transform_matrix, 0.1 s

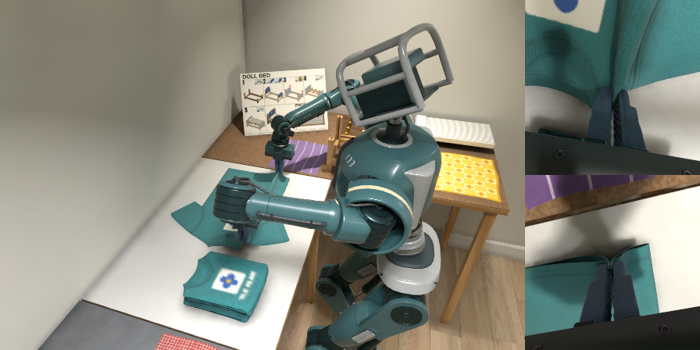R 425 -326 827, 3 0 -100, -100 1 -3, 5. L 431 74 827, 2 -1 -100, -100 -1 -2, 5. Base. Camera 67 902 1732, 27 -76 -59, -95 -31 -3
right matrix: -0.007 -1.000 0.031 0.425 -1.000 0.007 0.003 -0.326 -0.003 -0.031 -1.000 0.827; gripper: 0.005
left matrix: 0.010 -1.000 0.017 0.431 -1.000 -0.010 -0.007 0.074 0.007 -0.017 -1.000 0.827; gripper: 0.005
base: 0.000 0.000 0.000

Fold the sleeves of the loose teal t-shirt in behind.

right matrix: -0.007 -0.999 0.043 0.425 -1.000 0.007 -0.006 -0.325 0.005 -0.043 -0.999 0.848; gripper: 0.007
left matrix: 0.010 -1.000 0.029 0.430 -1.000 -0.010 -0.003 0.076 0.003 -0.029 -1.000 0.849; gripper: 0.007
